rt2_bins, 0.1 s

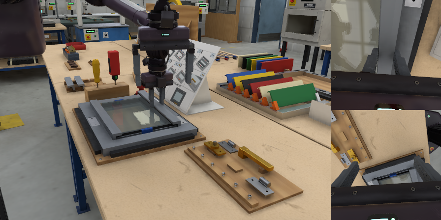R 377 -245 267, 0 0 -100, -96 26 0, 110. L 510 101 68, -2 3 -100, 100 0 -2, 30. Base. Camera 96 -838 452, 40 84 -37, 90 -43 0

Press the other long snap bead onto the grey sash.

0 128 128 128 128 128 128 0 128 128 126 126 128 128 213 128 128 128
